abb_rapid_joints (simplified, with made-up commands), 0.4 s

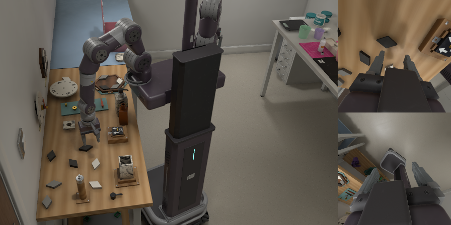R joints 44 10 14 135 0 22 -1, 245 -364 277, 0 0 -100, -68 -73 0, 94. L joints 98 17 76 79 7 9 -112, 27 461 70, 2 -1 -100, -13 -99 1, 56. Torso joints 825. Base. Camera -1233 799 1336, 65 -40 -64, -49 -87 5
T_ROB_R: MoveAbsJ [43.6,9.6,13.6,134.5,-0.2,22.4,-0.6], v10, fine, tool0;
T_ROB_R: g_MoveTo 94.0;
T_ROB_L: MoveAbsJ [97.8,16.8,76.4,78.5,6.8,8.9,-111.8], v10, fine, tool0;
T_ROB_L: g_MoveTo 55.8;
Set_torso [825.3];
Set_base [0.0,0.0,0.0];

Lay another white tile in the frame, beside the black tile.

T_ROB_R: MoveAbsJ [43.5,9.6,13.6,134.5,-0.4,22.3,-0.4], v10, fine, tool0;
T_ROB_L: MoveAbsJ [113.6,26.1,70.6,70.4,0.6,13.3,-115.0], v300, fine, tool0;
